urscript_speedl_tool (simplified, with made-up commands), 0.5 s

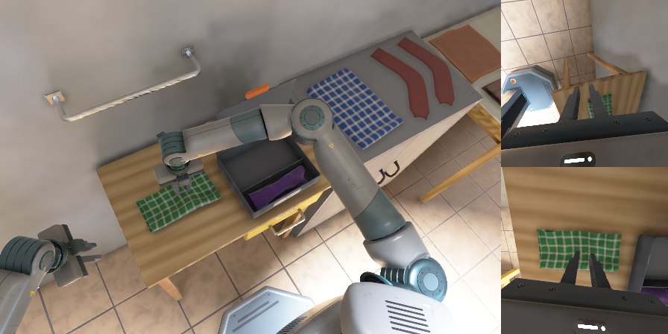R -128 986 421, -3 100 1, 90 2 43, 24. L -333 914 200, 9 96 25, -51 -18 85, 24. Base. Camera 1054, 8 89 46, 100 -9 0

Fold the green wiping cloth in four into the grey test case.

right: speedl(in_tool([0.002, -0.008, 0.002, -0.02, -0.01, -0.08]), a=5)
right: rq_move(206)
left: speedl(in_tool([0.000, 0.001, -0.002, 0.00, 0.00, 0.00]), a=5)
left: rq_move(208)
set_base([0.000, 0.000, 0.000])
